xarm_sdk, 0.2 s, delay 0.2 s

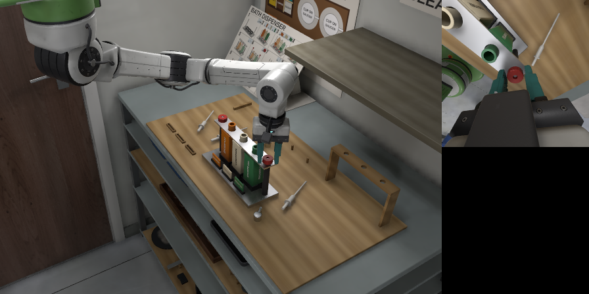R 767 -167 162, 0 0 -100, 83 -55 0, 35. Base. Camera 154 -934 950, 41 68 -61, 86 -51 0
arm.set_servo_cartesian([767.4, -167.2, 161.9, -179.9, -0.3, 56.5])
arm.set_gripper_position(317)
base.move(0.0, 0.0, 0.0)

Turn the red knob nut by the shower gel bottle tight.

arm.set_servo_cartesian([766.9, -167.2, 161.7, -179.9, -0.3, 56.8])
arm.set_gripper_position(182)
base.move(0.1, 0.0, 0.0)
